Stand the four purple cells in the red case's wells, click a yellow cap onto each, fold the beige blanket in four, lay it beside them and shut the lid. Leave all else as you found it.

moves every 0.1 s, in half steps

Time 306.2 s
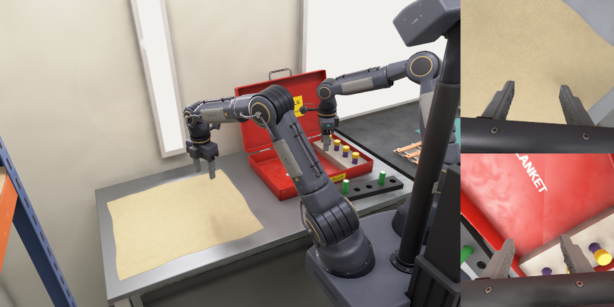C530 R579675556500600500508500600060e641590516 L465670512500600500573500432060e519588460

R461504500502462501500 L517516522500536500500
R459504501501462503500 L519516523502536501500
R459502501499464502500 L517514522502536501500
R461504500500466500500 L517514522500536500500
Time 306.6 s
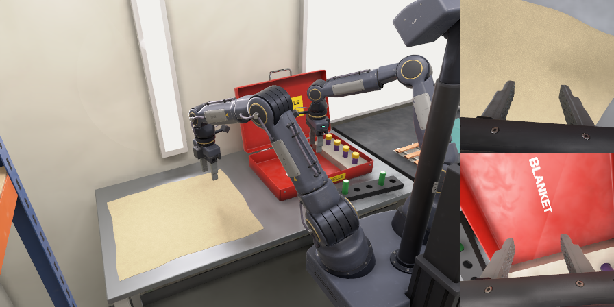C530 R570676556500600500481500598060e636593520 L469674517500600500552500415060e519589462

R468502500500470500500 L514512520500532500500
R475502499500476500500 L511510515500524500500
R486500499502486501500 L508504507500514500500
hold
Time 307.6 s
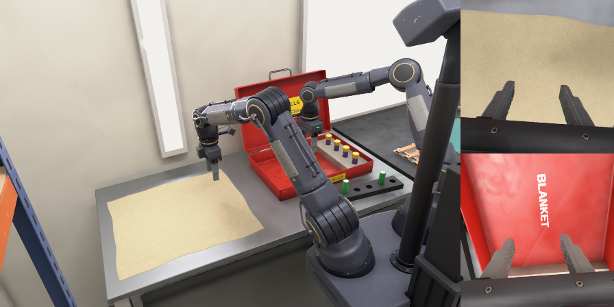C530 R564676556500600500464500593060e631596522 L471676520500600500536500407060e518590464

hold
hold
B500502500
B500510500
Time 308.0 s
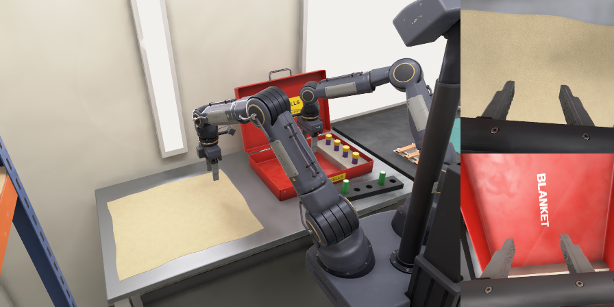C530 R564676556500600500464500593060e631596522 L471676520500600500536500407060e518590463

B499521500
B498532500
B498542501
B498550501
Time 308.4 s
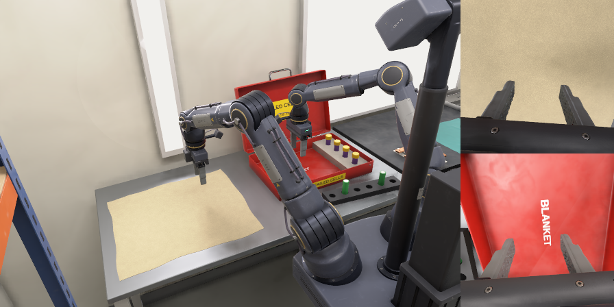C530 R551676550500600500464500593060e620596517 L457676514500600500536500407060e507590458

B498558500
B498563500
B497568501
B497569501
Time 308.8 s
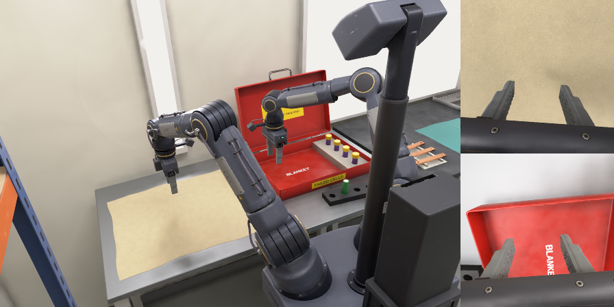C530 R526676539500600500464500593060e597596506 L433676503500600500536500407060e483590448

B497571501
B497568501
B497564501
B498557500
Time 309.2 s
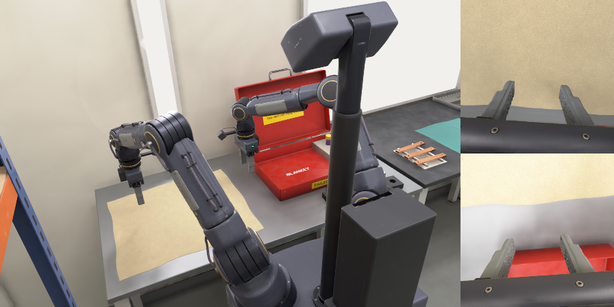C530 R500676528500600500464500593060e571596495 L407676491500600500537500407060e457590436

B498552500
B498543501
B499533501
B499521500
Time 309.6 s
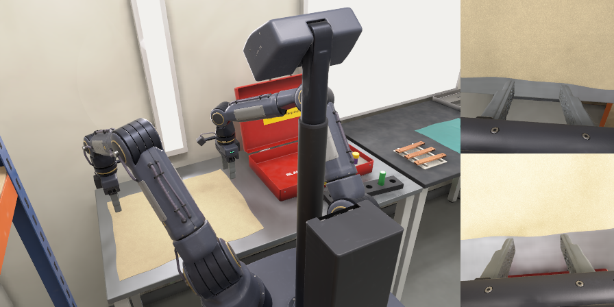C530 R485676521500600500464500593060e554596487 L391676484500600500537500407060e440590428

B500510500
hold
hold
hold
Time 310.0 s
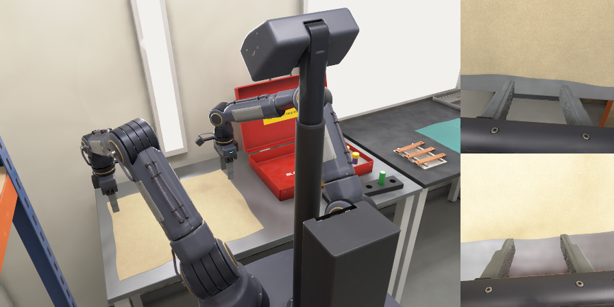C530 R484676521500600500464500593060e551596486 L391676484500600500537500407060e438590427

hold
R503518499 L503518499
R506542500 L506540500
R506568502 L508566501
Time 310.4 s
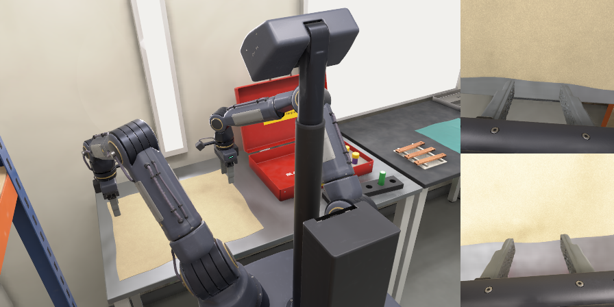C530 R484682521500600500464500593060e551597487 L391682484500600500537500407060e437591429

R504578501 L508580501
R504588500 L508588501
R506584500 L506584500
R504566500 L504566500
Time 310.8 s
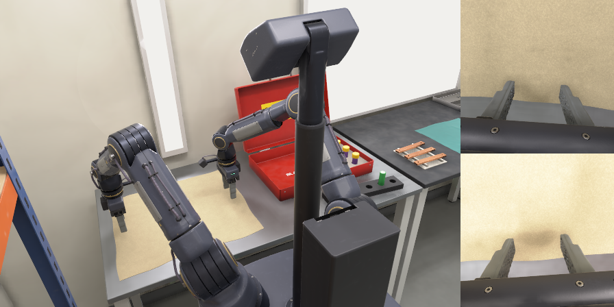C530 R485700521500600500464500593060e547602492 L392700485500600499537499407060e434596434

R503542499 L503542499502500501500
R503524499 L501524498
R503514499 L501512498
L502504501
